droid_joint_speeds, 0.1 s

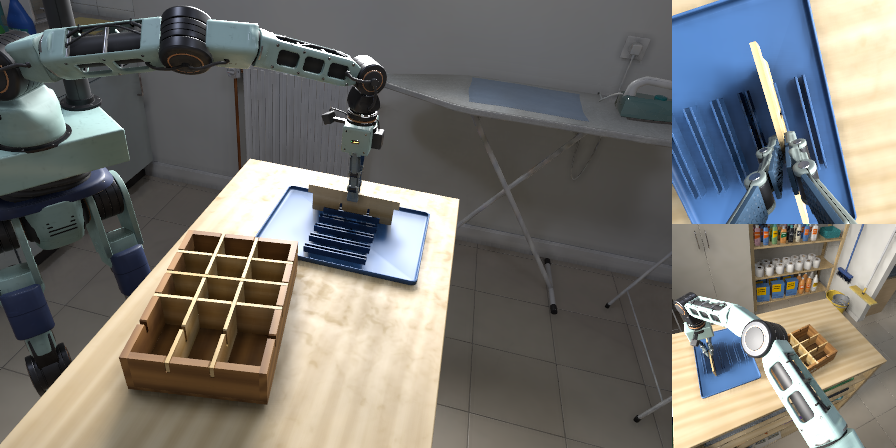R joints -39 73 43 43 -43 75 34, 437 551 76, 0 -1 -100, -56 83 -1, 5. Torso joints 433. Base. Camera 1133 -161 699, -59 56 -59, 65 76 7

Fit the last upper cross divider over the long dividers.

[0.02, -0.12, 0.19, -0.10, -0.08, 0.27, -0.01, 1.00, -0.005, 0.000, 0.000, 0.00]
